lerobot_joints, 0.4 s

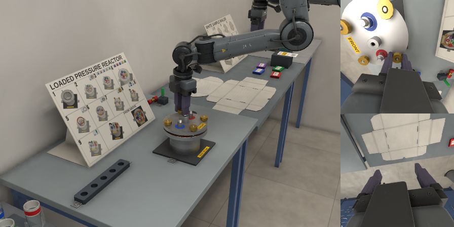R joints -40 12 -7 138 32 -98 -18, 199 -270 1099, 0 0 -100, 0 -100 0, 94. L joints -20 -6 15 101 4 -81 47, 291 321 944, 0 0 -100, 92 -40 0, 27. Torso joints 727. Base. Camera -232 1426 1510, 41 -80 -43, -89 -46 1
{"right_j1.pos": -40.1, "right_j2.pos": 11.6, "right_j3.pos": -7.3, "right_j4.pos": 138.0, "right_j5.pos": 31.5, "right_j6.pos": -97.8, "right_j7.pos": -18.2, "right_grip.pos": 100, "left_j1.pos": -19.6, "left_j2.pos": -6.0, "left_j3.pos": 15.0, "left_j4.pos": 101.3, "left_j5.pos": 3.7, "left_j6.pos": -80.7, "left_j7.pos": 46.7, "left_grip.pos": 28, "t1.pos": 727.2, "forward.pos": 0.0, "left.pos": 0.0, "turn_left.pos": 0.0}

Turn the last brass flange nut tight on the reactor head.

{"right_j1.pos": -40.0, "right_j2.pos": 11.8, "right_j3.pos": -7.3, "right_j4.pos": 138.2, "right_j5.pos": 31.4, "right_j6.pos": -98.1, "right_j7.pos": -18.0, "right_grip.pos": 100, "left_j1.pos": -19.3, "left_j2.pos": -1.5, "left_j3.pos": 17.5, "left_j4.pos": 100.3, "left_j5.pos": -25.6, "left_j6.pos": -80.5, "left_j7.pos": 20.6, "left_grip.pos": 0, "t1.pos": 725.9, "forward.pos": 0.1, "left.pos": 0.0, "turn_left.pos": 0.0}
